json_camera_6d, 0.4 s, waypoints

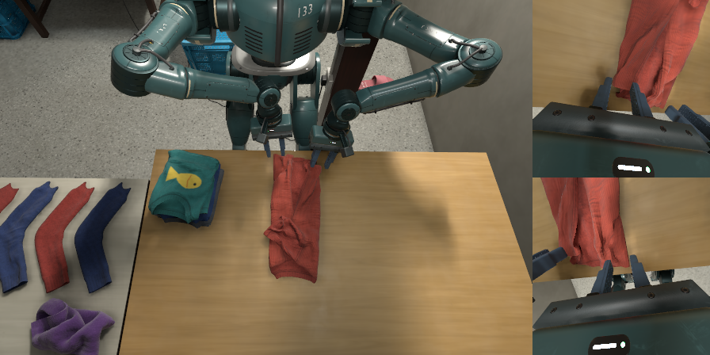R 28 -77 931, 14 64 76, -99 9 11, 31. L 159 -42 919, -17 64 75, -99 -11 -13, 33. Base. Camera 859, 2 -43 -90
{"right": {"position": [0.028, -0.077, 0.931], "rotation": [-0.006, 0.765, -0.644, -0.990, 0.086, 0.112], "gripper": 0.031}, "left": {"position": [0.159, -0.042, 0.919], "rotation": [-0.002, 0.758, -0.653, -0.986, -0.112, -0.127], "gripper": 0.033}, "base": [0.000, 0.000, 0.000]}

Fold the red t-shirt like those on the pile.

{"right": {"position": [0.034, -0.059, 0.960], "rotation": [0.002, 0.765, -0.644, -0.990, 0.094, 0.108], "gripper": 0.031}, "left": {"position": [0.155, -0.027, 0.948], "rotation": [0.007, 0.758, -0.652, -0.986, -0.104, -0.131], "gripper": 0.033}, "base": [0.000, 0.000, 0.000]}
